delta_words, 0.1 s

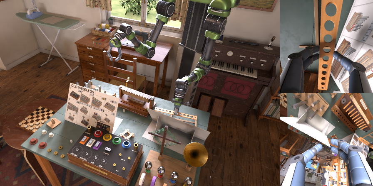R -168 702 1232, -7 88 -47, 93 23 28, 21, tips 0 -20 146, 12 19 147, -12 19 147. L 307 1017 998, 1 100 1, -29 2 -96, 31, tips 0 24 145, 12 -24 147, -12 -24 146. Base. Camera 1133, 2 64 77, 100 -3 0

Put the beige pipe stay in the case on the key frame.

R right 0 close 1t500500500i500500500m500499500 L left 63 up 23 away 27 cw 2 close 14t500487496i500511497m500510497 B500500500
